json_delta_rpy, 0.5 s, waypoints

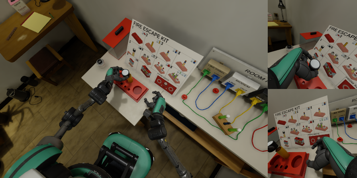R 567 -54 98, 32 72 -62, 91 -41 1, 28, tips 15 17 124, 15 76 125, 6 43 74, -10 41 66, -21 39 60. L 615 124 156, 60 -43 -68, -59 -81 0, 24, tips 15 -20 124, 15 -72 125, 6 -46 63, -10 -43 55, -22 -42 51. Base. Camera 401 -132 754, 24 26 -94, 44 -89 -13

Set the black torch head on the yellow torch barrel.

{"right": {"position": {"x": 0.0, "y": 0.6, "z": 0.0}, "thumb": {"thumb_x": 0.1, "thumb_y": -0.2, "thumb_z": 0.0}, "middle": {"middle_x": -0.3, "middle_y": -0.4, "middle_z": -0.7}, "ring": {"ring_x": 0.0, "ring_y": -0.3, "ring_z": -0.7}, "little": {"little_x": -0.6, "little_y": 0.1, "little_z": -0.4}}, "left": {"position": {"x": 5.9, "y": -9.5, "z": -11.4}, "rotation": {"roll": -0.1, "pitch": -0.3, "yaw": -1.4}, "grip": 0.09, "thumb": {"thumb_x": 1.9, "thumb_y": -23.0, "thumb_z": -5.7}, "index": {"index_x": 2.8, "index_y": 22.3, "index_z": -5.8}, "middle": {"middle_x": 0.0, "middle_y": 0.8, "middle_z": 0.7}, "ring": {"ring_x": -0.1, "ring_y": -0.3, "ring_z": -0.2}, "little": {"little_x": 0.4, "little_y": 0.0, "little_z": 0.1}}, "base": {"forward": 0.0, "left": -0.1, "turn_left": 0.0}}
